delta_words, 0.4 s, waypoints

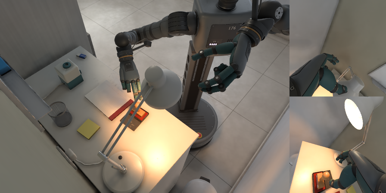R -56 719 541, 7 96 -28, 22 -29 -93, 65, tips 15 7 125, 24 87 125, 6 87 126, -10 40 66, -22 39 60. L 132 405 369, -88 48 -3, -8 -8 99, 80, tips 15 1 124, 23 -94 125, 6 -94 125, -10 -40 66, -21 -39 59. Camera 877, -2 81 58, 100 3 0

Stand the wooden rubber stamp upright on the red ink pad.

R left 2 up 32 away 6 tipaway 0 open 19t500491500i500509500m500510500r500500500l500500500 L down 1 tipaway 0t500500500i500500500m500500500r500500500l500500500
